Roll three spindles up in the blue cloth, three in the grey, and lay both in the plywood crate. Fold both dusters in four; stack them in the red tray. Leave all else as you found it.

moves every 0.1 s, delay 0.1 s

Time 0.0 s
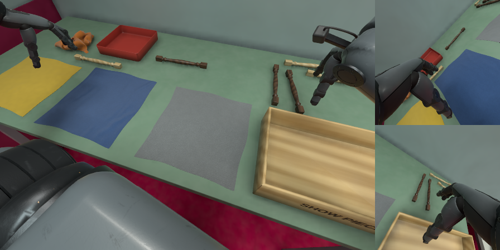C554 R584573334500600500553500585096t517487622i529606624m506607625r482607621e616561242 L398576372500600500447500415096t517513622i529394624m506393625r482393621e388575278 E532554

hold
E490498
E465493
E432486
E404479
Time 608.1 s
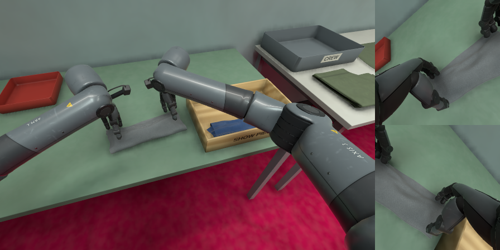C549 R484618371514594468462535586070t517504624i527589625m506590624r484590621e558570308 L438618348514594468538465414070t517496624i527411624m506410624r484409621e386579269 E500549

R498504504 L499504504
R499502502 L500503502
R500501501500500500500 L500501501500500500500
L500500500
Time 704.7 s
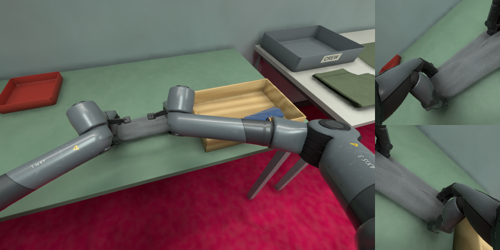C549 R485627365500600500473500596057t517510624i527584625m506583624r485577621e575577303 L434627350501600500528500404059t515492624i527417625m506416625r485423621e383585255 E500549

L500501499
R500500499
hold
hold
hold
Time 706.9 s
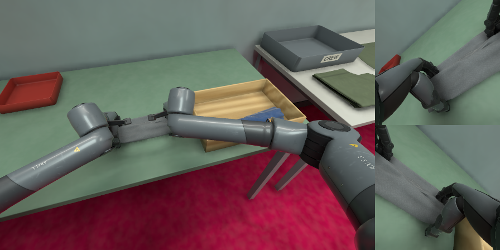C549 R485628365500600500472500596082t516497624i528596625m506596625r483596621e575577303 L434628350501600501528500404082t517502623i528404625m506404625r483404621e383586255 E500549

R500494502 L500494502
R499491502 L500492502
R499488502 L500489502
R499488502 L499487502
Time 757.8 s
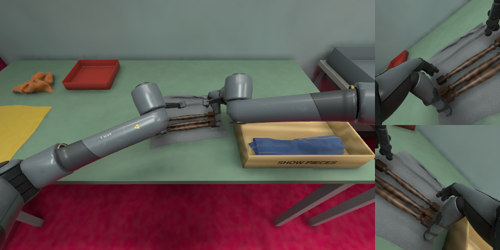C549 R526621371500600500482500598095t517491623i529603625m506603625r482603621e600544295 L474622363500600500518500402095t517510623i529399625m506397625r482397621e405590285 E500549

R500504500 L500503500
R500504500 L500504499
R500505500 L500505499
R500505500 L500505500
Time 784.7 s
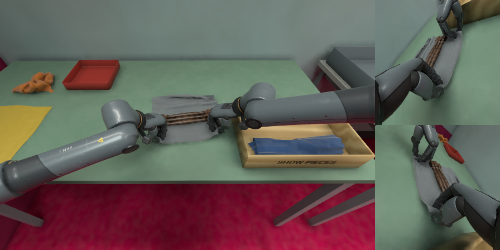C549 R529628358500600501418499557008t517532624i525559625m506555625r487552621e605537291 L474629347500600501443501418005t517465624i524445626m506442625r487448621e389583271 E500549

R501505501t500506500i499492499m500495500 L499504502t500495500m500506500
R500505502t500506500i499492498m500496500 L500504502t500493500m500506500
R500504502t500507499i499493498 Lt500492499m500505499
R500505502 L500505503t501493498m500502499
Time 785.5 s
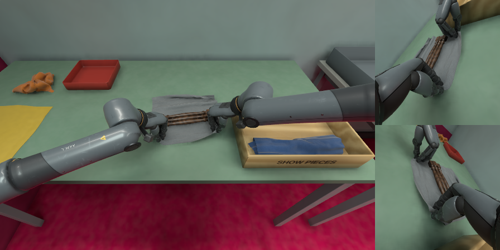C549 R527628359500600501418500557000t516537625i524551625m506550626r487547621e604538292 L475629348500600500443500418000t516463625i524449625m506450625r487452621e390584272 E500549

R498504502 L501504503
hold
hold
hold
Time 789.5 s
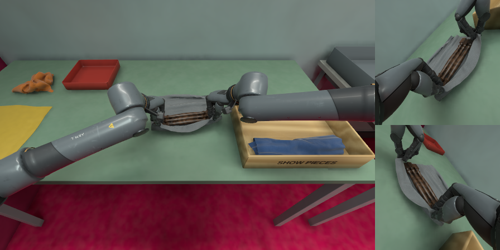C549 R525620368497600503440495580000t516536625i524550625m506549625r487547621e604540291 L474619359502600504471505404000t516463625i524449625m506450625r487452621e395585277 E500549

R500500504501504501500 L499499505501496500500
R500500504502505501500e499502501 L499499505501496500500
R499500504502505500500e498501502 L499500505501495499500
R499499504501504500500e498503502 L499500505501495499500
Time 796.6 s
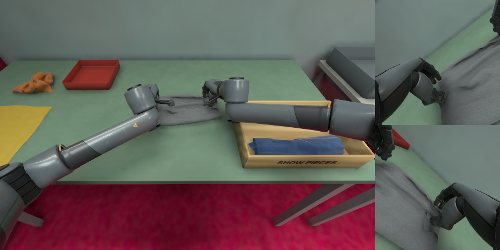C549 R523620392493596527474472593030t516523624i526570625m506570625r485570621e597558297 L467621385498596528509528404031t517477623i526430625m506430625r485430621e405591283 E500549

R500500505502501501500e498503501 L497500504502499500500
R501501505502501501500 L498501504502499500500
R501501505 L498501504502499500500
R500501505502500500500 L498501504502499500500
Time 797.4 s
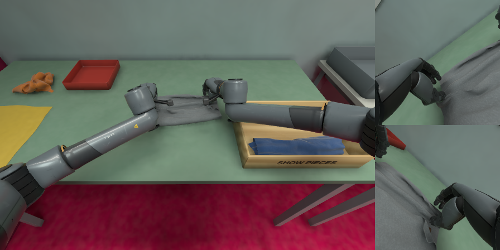C549 R523621397492595531476468592030t516523624i526570625m506570625r485570621e595561298 L465622389496595532510533406031t517477623i526430625m506430625r485430621e406592284 E500549

R501501505502501500500 L498502504
R500500504 L498501504501500500500
R500501503
L500500501
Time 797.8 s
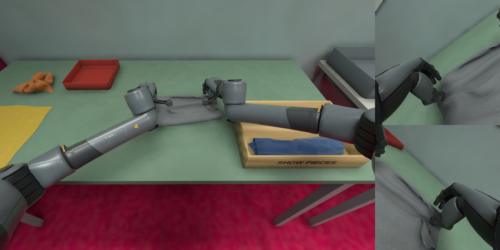C549 R523622399492594533477466591030t516523624i526570625m506570625r485570621e594563298 L464623391496594534510534407031t517477623i526430625m506430625r485430621e407592284 E500549

R500500500
hold
hold
hold
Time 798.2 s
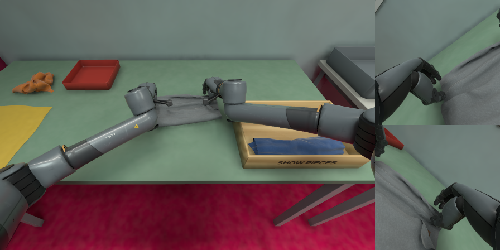C549 R523622399492594533477466591030t516523624i526570625m506570625r485570621e594563298 L464623391496594534510534407031t517477623i526430625m506430625r485430621e407592284 E500549

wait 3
R500499500t500498500i500501500m500502500r500502500 L500499500t500502500i500498500m500498500r500498500
R500497501499500500500 L500497501499500500500
R500495501498500500500i500501500 L500495503498501500500
R500494502497501500500i500501500 L500494505496501500500
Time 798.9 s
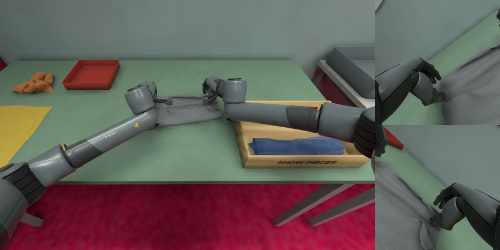C549 R523621400492594532477467591033t516522624i526571625m506572625r485572621e594562299 L464622391496594533510533406034t517478623i526428625m506428625r485428621e407592284 E500549

R500494504495502499500 L501495508494501499500
R500495506493503499500 L503495511493501499500
R501497507491505498500 L503497514491502500500
R502499508490506498500 L504499517490502499500
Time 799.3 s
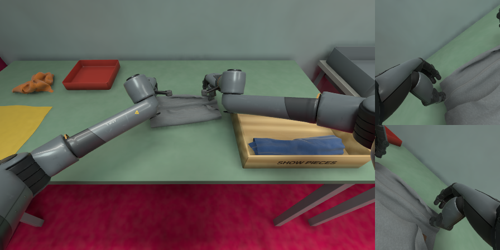C549 R523619401494597524480475595034t516522624i526572625m506572625r485572621e591558301 L464620395498597524509524403034t517479623i526428625m506428625r485428621e409589288 E500549

R501500509489507498500e479485512 L505500519490503499500
R501500510489508498500e477488511 L505501519489503499500
R501500508490507498500e478491510 L505501517490502499500
R501501506491506498500e480496508 L505501515492502499500
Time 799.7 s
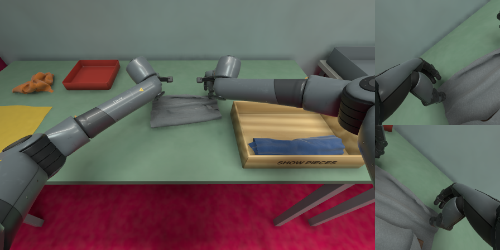C549 R524620405498600508490492599034t516522624i526572625m506572625r485572621e583552306 L466620403500600508505508400034t517479623i526428625m506428625r485428621e417583297 E500549

R501500505494505499500 L503500510494502500500
R500499503497503499500 L502499506497501500500
hold
R499500500500500500500 L500499501500500500500
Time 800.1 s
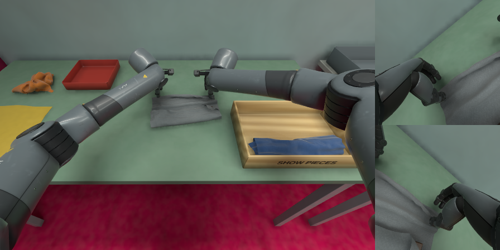C549 R524620406500600500496500600034t516522624i526572625m506572625r485572621e576551308 L467621407500600500503500400034t517479623i526428625m506428625r485428621e424578302 E500549

hold
R500500500
Rt500498500i500502500m500502500r500502500 Lt500503500i500498500m500497500r500497500
R501500499499500500500t500492500i501508500m500508500r499508500 L500500498t500508500i501492500m500492500r499492500
R501500498t500487500i501513500m500513500r499513500 L500501497499500500500t500513500i501487500m500487500r499487500
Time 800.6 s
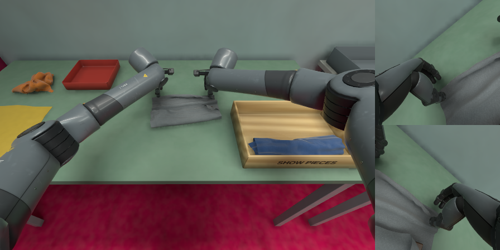C549 R524620406499600500496500600035t516521624i526572625m506573625r485572621e576551308 L467620407500600500503500400035t517479623i526427625m506427625r485427621e425578302 E500549

R501500497498500500500t500486500i501513500m500513500r499513500 L500501496498499500500t500513500i501487500m500487500r499487500
R502500497497500499500 L500500495497499500500
R502500497498499499500 L500500494497500500500
R501501497498499500500 L499501495497500500500
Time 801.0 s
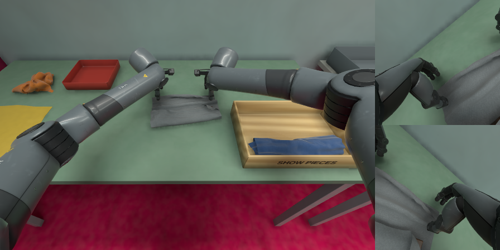C549 R525620405500600497496503600064t516507624i527587625m506587625r484587621e576551308 L467621405500600497504497400064t517493624i527413625m506413625r484413621e424578302 E500549

R501501497497500500500 L499501494497499500500
R501501497497500500500 L500500494498499500500
R502500496497499500500 L500501495498499500500
R502500496 L499501495497499500500
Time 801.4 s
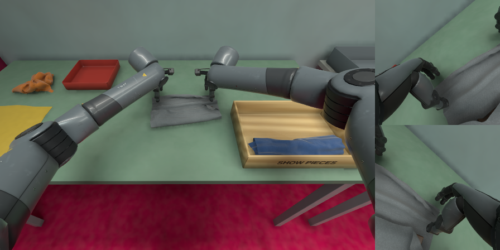C549 R525621404500600493495507600066t516505624i527588625m506588625r484588621e576551308 L467621402500600494505494400066t517495623i527412625m506412625r484412621e424578301 E500549

R502501497498499499500 L500501495497500500500
R501502497497499499500 L500501495498500499500
R501501497497500500500 L499501495497499499500
R501501496497500500500 L499501495497499500500e497496500
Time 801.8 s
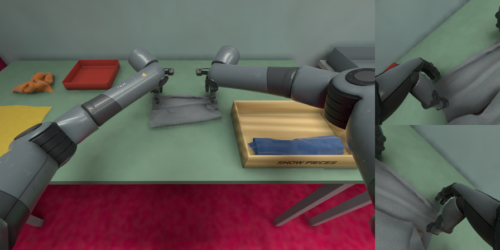C549 R526621402501599490494510599066t516505624i527588625m506588625r484588621e576550308 L467622400501600490506490401066t517495623i527412625m506412625r484412621e423578301 E500549

R502501497 L501501495498500500500
R502502497498499500500 L500502495498500500500
R501503497498500500500 L500503495498499500500
R500504498498500500500 L500505497
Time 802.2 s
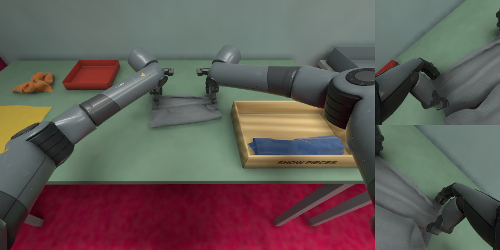C549 R527622401501599486493514599066t516505624i527588625m506588625r484588621e576550308 L467622398501599486507486401066t517495623i527412625m506412625r484412621e422578301 E500549

R501505499 L500506498499500500500
R501505500 L500506499
R500506500 L500505500
R499505500 L500505500
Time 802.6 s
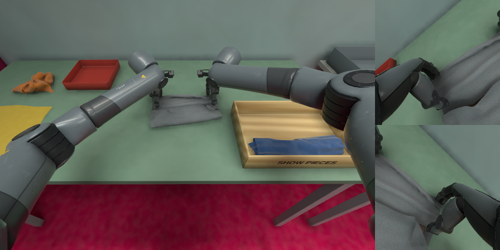C549 R527624400501599484493516598066t516505624i527588625m506588625r484588621e576551308 L467625397501599485507485401066t517495623i527412625m506412625r484412621e422579301 E500549

R500505500 L500505500
R500504500 L500503500
R500500500 L500500500
Rt501501500 L500499500
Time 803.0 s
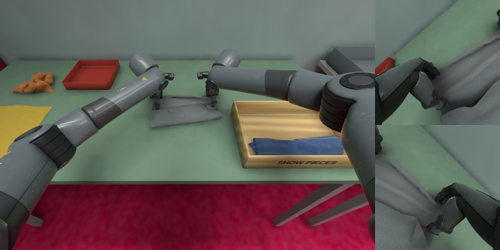C549 R527626400501599484493516599067t516505624i527588625m506588625r484588621e575553309 L467627397501599485507485401066t517495623i527412625m506412625r484412621e423579301 E500549

hold
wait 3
Ri500499500m500499500r500499500
R499500500t500505500i500495500m500495500r500495500
R499500501 L499501500
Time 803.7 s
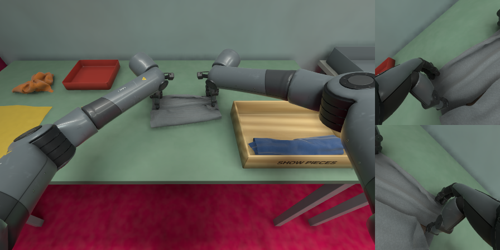C549 R527626400501599484493516598066t517505624i527587625m506587625r484587621e575553308 L467627397501599485507485401066t517495623i527412625m506412625r484412621e423579301 E500549

R499501503t500505500i500495500m500495500r500495500
R499501503t500505500i500496500m500496500r500496500
R499501503 L500501500
R500502503t501505500r500499500
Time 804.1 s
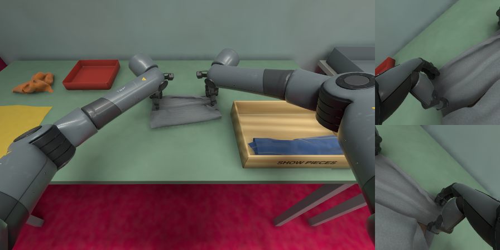C549 R527626401501599484493516598056t516509624i527581625m506581625r484581621e574553309 L467627397501599485507485401066t517495623i527412625m506412625r484412621e423579301 E500549

Rt500503500i500498500m500498499r500496500
Rt501507500i500496500m500497499r501494500 L500501501499500500500
Rt501511499i500494499m500496499r501494500
Rt500503500i500501500m500501500r500503500
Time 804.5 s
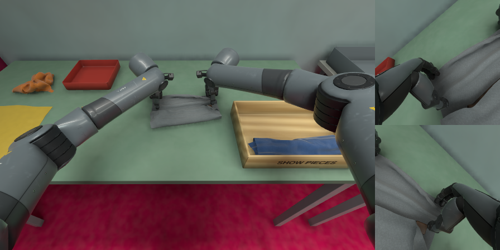C549 R527625402501599484493516598050t517511624i526578625m506578624r485576621e573553309 L467627397501599484507484402066t517495623i527412625m506412625r484412621e423579301 E500549

L500501500
hold
R500500501
R501501501i500501500
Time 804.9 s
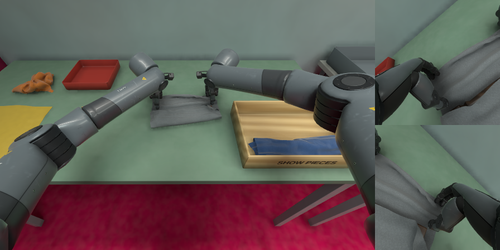C549 R527626402501599484493516598049t517514624i526579625m506580624r484580621e573553309 L467627397501599484507484402066t517495623i527412625m506412625r484412621e423579301 E500549

hold
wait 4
R500501500
hold
R500502500
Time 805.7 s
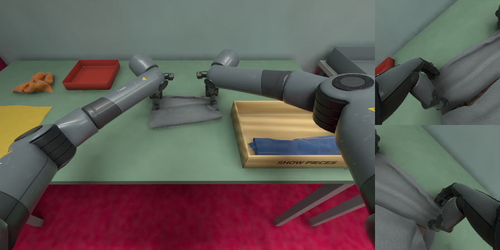C549 R527627402501599484493516599049t517514624i527580625m506580624r484580621e573554309 L467627397501599484507484402066t517495623i527412625m506412625r484412621e423579301 E500549

R500502500
R500502500
R500502500
hold
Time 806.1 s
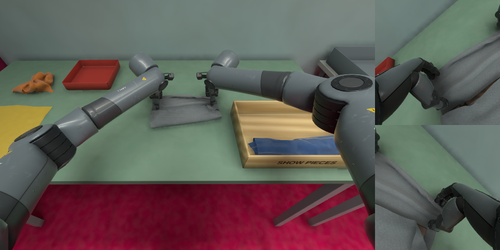C549 R527627402501599485493515599049t517514624i527580625m506580624r484580621e573554309 L467627397501599484507484402066t517495623i527412625m506412625r484412621e423579301 E500549

R500500500 L500500500
Rm500501501
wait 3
Rm500501500
hold
R499501501 L500501501
R499501503 L500501502
R499501504 L499501502
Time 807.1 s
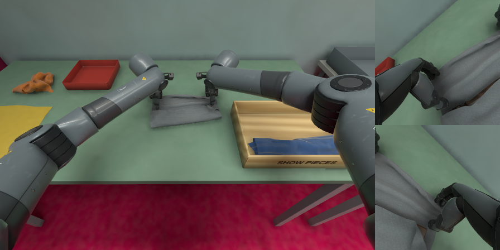C549 R527627403501599484493516599049t517514624i527580625m506580625r484580621e572554309 L467627397501599484507484402066t517495623i527412625m506412625r484412621e423579301 E500549

R499501505 L499501502
R498501504m500502500 L500501502
R499501504 L500501503
R499501505
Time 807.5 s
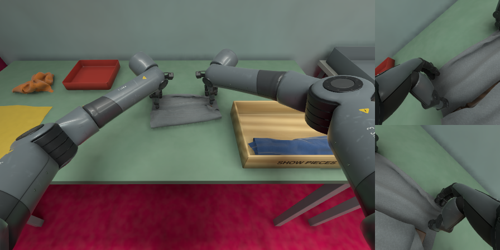C549 R526627404501599484493516599049t517514624i527580625m506580624r484580621e570555310 L466627398501599484507484402066t517495623i527412625m506412625r484412621e424579301 E500549

R499502505 L499501502
R498501504 L499501503m500499500
R499501505m500501501
R499501505 L500502502
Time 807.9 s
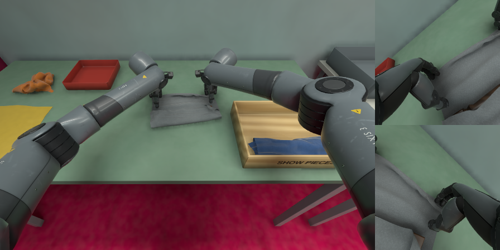C549 R526627406501599484493516599049t517514624i527580625m506580624r484580621e567556310 L466627399501599484507484402066t517495623i527412625m506412625r484412621e425579302 E500549

R499501505 L500502503
R499502505 L499501503
R499502505 L499501503
R499501505 L499501503
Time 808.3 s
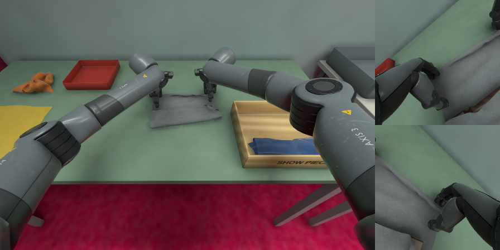C549 R525627409501599484493516599049t517514624i527579625m506579625r484580621e563557311 L466627400501599484507484401066t517495623i527412625m506412624r484412621e425578302 E500549

R498501505
R499501505 L499501502
R499502504 L499501503m500498500
R499501505 L500502503
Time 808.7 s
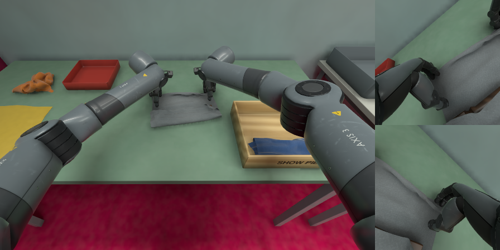C549 R525627411501599484493516599049t517514624i527580625m506579625r484580621e559558311 L466627401501599484507484402066t517495623i527412625m506412624r484412621e426578303 E500549

R499501505m500503500 L500502503
R499501505 L499501503
R499501505
R498501505 L500502502
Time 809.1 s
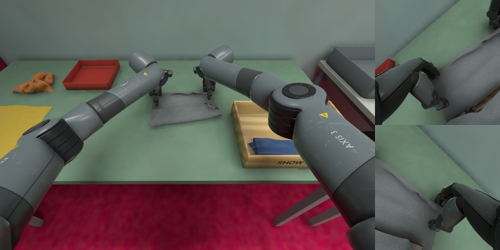C549 R524627412501599484493516599050t517514624i527580625m506580624r484580621e553560311 L465627402501599484507484401066t517495623i527412625m506412624r484412621e427577303 E500549

R499502503m500502501 L500501503
Lm500499501
hold
hold
